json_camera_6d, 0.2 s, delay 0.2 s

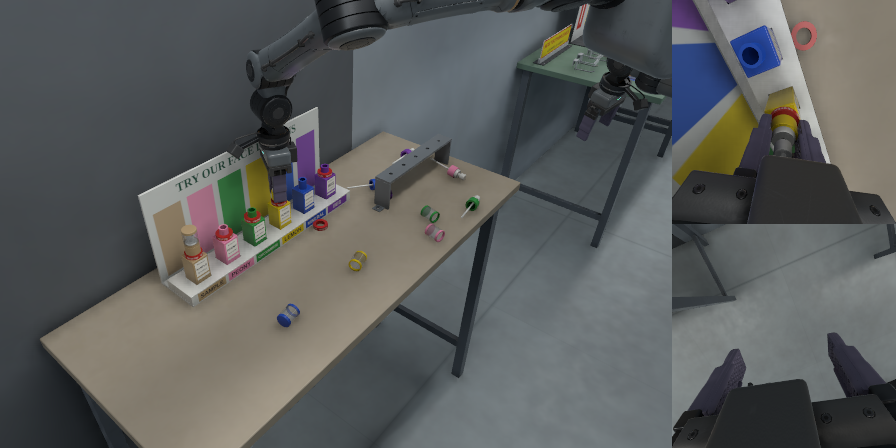R 699 -262 1462, -2 66 75, 79 -46 42, 94. L -131 -72 1217, 0 80 60, 32 57 -76, 29. Base. Camera 1611, 0 -80 -60
{"right": {"position": [0.699, -0.262, 1.462], "rotation": [-0.619, -0.596, 0.511, 0.785, -0.457, 0.417], "gripper": 0.094}, "left": {"position": [-0.131, -0.072, 1.217], "rotation": [0.948, -0.194, 0.253, 0.319, 0.573, -0.755], "gripper": 0.029}, "base": [0.000, 0.000, 0.000]}

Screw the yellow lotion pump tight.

{"right": {"position": [0.699, -0.261, 1.462], "rotation": [-0.619, -0.596, 0.512, 0.785, -0.457, 0.418], "gripper": 0.094}, "left": {"position": [-0.131, -0.071, 1.216], "rotation": [0.937, -0.213, 0.278, 0.350, 0.566, -0.747], "gripper": 0.044}, "base": [0.000, 0.000, 0.000]}
